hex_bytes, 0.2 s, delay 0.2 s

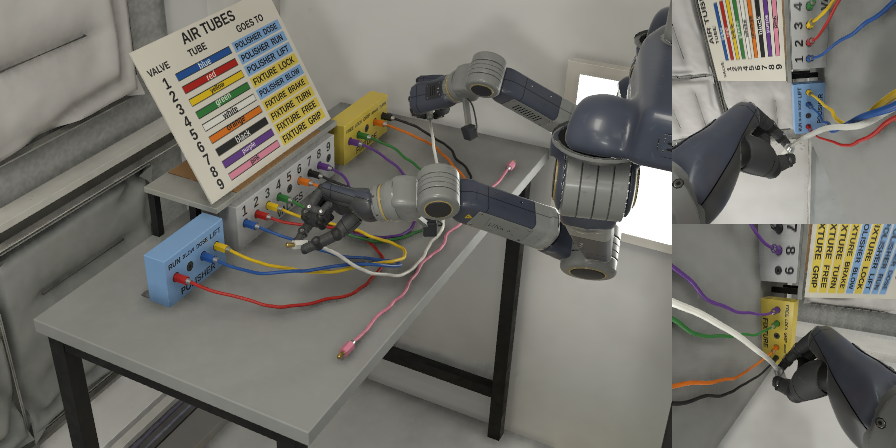R 187 801 1766, 14 66 74, -99 5 14, 1, tips 15 36 124, 16 59 126, 7 45 63, -10 43 56, -22 42 51. L -62 793 1260, -75 56 -35, 53 20 -83, 2, tips 14 -35 125, 16 -58 126, 6 -45 62, -11 -43 56, -22 -42 51. Base. Camera 933, -1 52 86, 100 1 0

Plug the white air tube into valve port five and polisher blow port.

80D8057F0800800800FFF80080080080080080080080080080080080080080080080D82D7FF81F82082FFFF800800800800800800800800800800800800800800800800800800
